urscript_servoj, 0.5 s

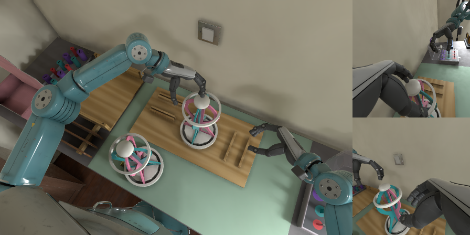R joints 33 84 -15 109 119 -51 29, 465 -309 349, -3 77 -64, 100 4 0, 34, tips 15 22 125, 21 71 125, 4 71 125. L joints 104 7 -78 56 114 -67 2, 543 -81 367, -34 -27 -90, -59 80 -2, 75, tips 15 -1 124, 22 -92 125, 4 -91 126. Torso joints 323. Base. Camera 225 -183 936, 38 19 -91, 32 -95 -7
servoj([0.5802, 1.4714, -0.2542, 1.8944, 2.0791, -0.8937, 0.4976]) # right
rq_move(165) # right
set_thumb([0.015, 0.022, 0.125]) # right
set_index([0.021, 0.071, 0.125]) # right
set_middle([0.004, 0.071, 0.125]) # right
servoj([1.8157, 0.1191, -1.3657, 0.9691, 1.9877, -1.1718, 0.0389]) # left
rq_move(56) # left
set_thumb([0.015, -0.001, 0.124]) # left
set_index([0.022, -0.092, 0.125]) # left
set_middle([0.004, -0.091, 0.126]) # left
set_torso([0.323])
set_base([0.000, 0.000, 0.0000])

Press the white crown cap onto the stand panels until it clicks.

servoj([0.5804, 1.4724, -0.2537, 1.8945, 2.0794, -0.8941, 0.4977]) # right
set_thumb([0.015, 0.022, 0.124]) # right
set_middle([0.004, 0.072, 0.125]) # right
servoj([1.7689, 0.2808, -1.2929, 1.1318, 2.0872, -1.2312, 0.1157]) # left
rq_move(57) # left
set_thumb([0.016, -0.002, 0.124]) # left
